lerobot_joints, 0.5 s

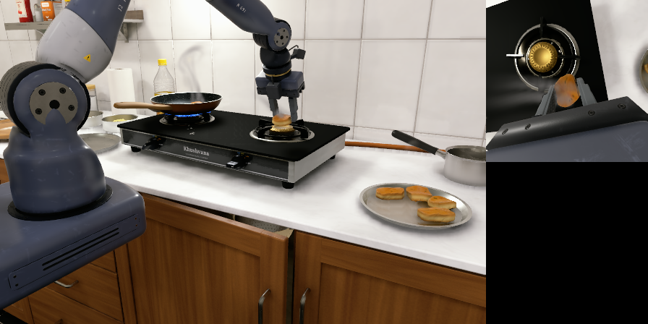R joints 15 41 80 14 38 150, 621 -117 1032, 39 5 -92, 10 -99 -1, 41. Torso joints 590. Base. Camera -238 -602 1242, 76 56 -33, 58 -81 -1
{"j1.pos": 15.0, "j2.pos": 41.4, "j3.pos": 80.0, "j4.pos": 13.9, "j5.pos": 37.6, "j6.pos": 149.7, "grip.pos": 37, "t1.pos": 590.1, "forward.pos": 0.0, "left.pos": 0.0, "turn_left.pos": 0.0}

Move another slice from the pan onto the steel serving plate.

{"j1.pos": 28.4, "j2.pos": 46.5, "j3.pos": 77.8, "j4.pos": 14.6, "j5.pos": 35.0, "j6.pos": 148.0, "grip.pos": 34, "t1.pos": 590.1, "forward.pos": 0.0, "left.pos": 0.1, "turn_left.pos": 0.0}
